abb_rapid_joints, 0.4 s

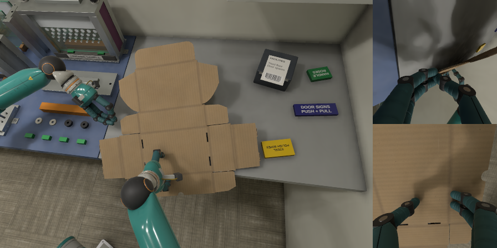R joints 97 61 -67 105 -114 66 29, 602 -105 797, 41 22 -89, -65 -61 -45, 60, tips 0 -39 145, 12 38 147, -12 38 147. L joints 85 56 -41 71 -66 75 -33, 623 132 846, 0 -76 -65, 54 -55 64, 0, tips 0 5 144, 12 -3 146, -12 -3 146. Torso joints 358. Base. Camera 544 -319 1505, 29 32 -90, 60 -79 -8
T_ROB_R: MoveAbsJ [97.1,60.6,-67.3,104.8,-114.0,66.1,28.6], vmax, fine, tool0;
T_ROB_R: g_MoveTo 59.7;
T_ROB_R: Set_thumb [0.0,-38.7,145.2];
T_ROB_R: Set_index [11.5,38.2,146.6];
T_ROB_R: Set_middle [-11.5,38.1,146.6];
T_ROB_L: MoveAbsJ [84.6,56.3,-40.7,70.7,-65.6,75.3,-32.8], vmax, fine, tool0;
T_ROB_L: g_MoveTo 0.0;
T_ROB_L: Set_thumb [0.0,5.1,144.2];
T_ROB_L: Set_index [11.5,-2.8,145.8];
T_ROB_L: Set_middle [-11.5,-2.8,146.1];
Set_torso [358.2];
Set_base [0.0,0.0,0.0];

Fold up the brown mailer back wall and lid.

T_ROB_R: MoveAbsJ [91.5,63.9,-66.1,111.7,-125.8,58.7,35.2], vmax, fine, tool0;
T_ROB_R: g_MoveTo 59.4;
T_ROB_R: Set_thumb [0.0,-39.2,145.3];
T_ROB_R: Set_index [11.5,37.9,147.2];
T_ROB_R: Set_middle [-11.5,37.8,147.2];
T_ROB_L: MoveAbsJ [84.7,56.3,-40.7,70.5,-65.6,75.3,-32.9], vmax, fine, tool0;
T_ROB_L: Set_thumb [0.0,4.6,143.6];
T_ROB_L: Set_index [11.5,-1.9,145.9];
T_ROB_L: Set_middle [-11.5,-2.3,145.4];
Set_base [0.1,-0.1,0.0];
